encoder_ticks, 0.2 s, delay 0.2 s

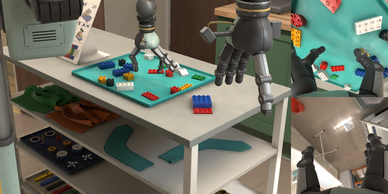R joints 3 129 -11 106 -70 36 17, 383 -550 345, 0 0 -100, 0 100 0, 126, tips 0 -75 145, 23 74 147, 0 74 147, -23 74 147. L joints 89 61 -108 110 -71 -7 106, 456 331 71, 1 -1 -100, -85 53 -1, 71, tips 0 46 145, 23 -102 129, 0 -43 147, -23 -102 130. Torso joints 820. Base. Camera -42 -1297 702, 26 88 -40, 96 -29 -1
2080,3521,1918,3253,1250,2454,2245,126,0,-75,145,23,74,147,0,74,147,-23,74,147,3064,2744,814,3302,1238,1970,3252,71,0,46,145,23,-102,129,0,-43,147,-23,-102,130,820,0,0,2048

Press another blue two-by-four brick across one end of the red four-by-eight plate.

2078,3521,1919,3253,1251,2453,2245,126,0,-75,145,23,74,147,0,74,147,-23,74,147,3040,2893,833,3325,1239,1947,3448,72,0,46,145,23,-103,129,0,-43,147,-23,-103,128,820,0,0,2048
